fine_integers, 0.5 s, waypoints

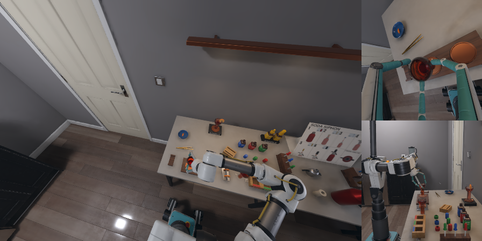R 443 56 123, 40 33 -85, -66 -55 -52, 62, tips 0 -41 199, 31 18 200, -31 19 200. Base. Camera 129 20 981, 58 21 -78, 34 -94 0
44256,5649,12348,-23790,11151,-3114,6239,0,-4123,19878,3061,1783,19952,-3071,1902,19965,0,0,0

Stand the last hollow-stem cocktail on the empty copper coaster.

44230,5652,12325,-23795,11149,-3116,8563,0,-4961,19988,4182,2496,19952,-4226,2523,19963,-12,7,-1
